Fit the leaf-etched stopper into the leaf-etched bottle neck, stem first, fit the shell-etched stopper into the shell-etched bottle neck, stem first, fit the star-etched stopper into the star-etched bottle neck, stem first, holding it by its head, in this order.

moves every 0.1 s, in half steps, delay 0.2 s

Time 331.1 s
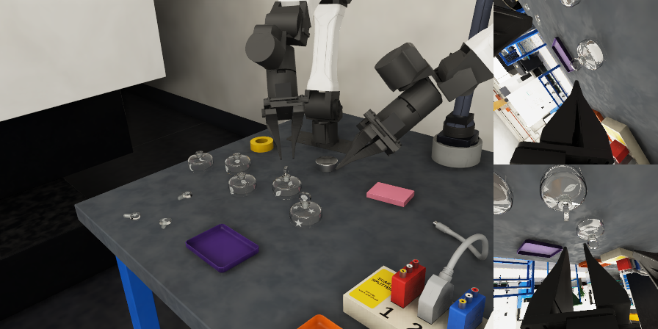C525 R509601465499584446600499497021 L529605446422558476562565457000

R515490460495430493500 L468512478497472527500
R519490460495430493500 L462494480499478526500
R522490462495430493500 L460482481500482523500
R522492462497428493500 L466478485501486519500
R522494462497428493500
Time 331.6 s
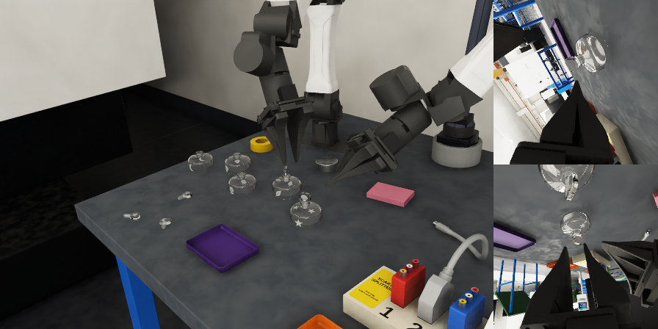C525 R510600457521584450594498535021 L523610442421547460560572466000

R520494464497428493500
R522496468497430493500
R526500473497432493500
R529504476499436492500
R530510478499444492500
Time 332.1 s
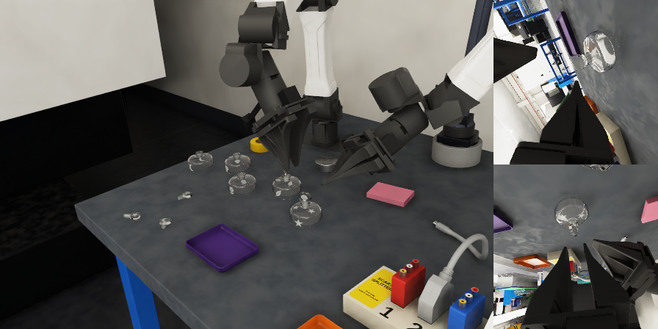C525 R511599450537583458578497563021 L522609441420543458558575467000

R531518480499452492500
R528530485499462492500
R525538488498472494500
R520538490498480494500
R515532490
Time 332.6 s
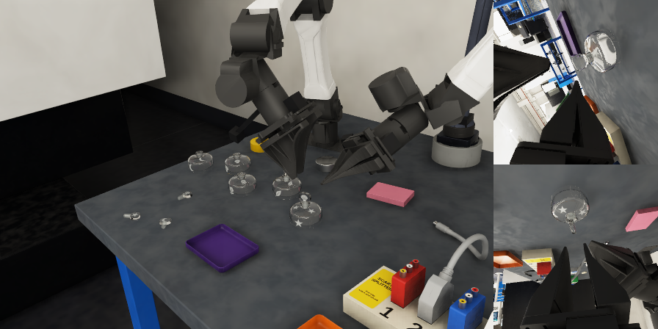C525 R513601446548582470557496582021 L522609441420543458558575467000

hold
hold
hold
hold
R514518497
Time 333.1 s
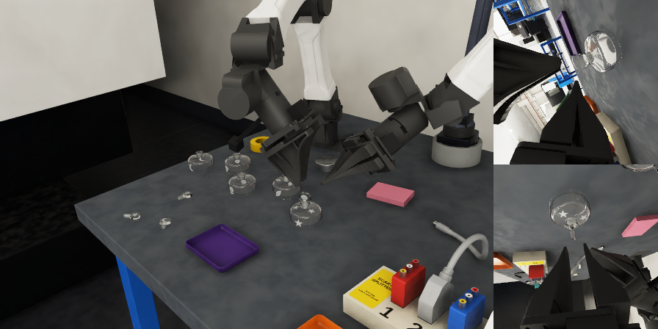C525 R514604445550582473551497586021 L522608441420543458558575467000

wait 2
R514520497 L486496497502496506500
R515522494 L485500495501496504500
R517526494 L483506494
R521534492502500493500 L477512492
R522542491 L474520495500498504500
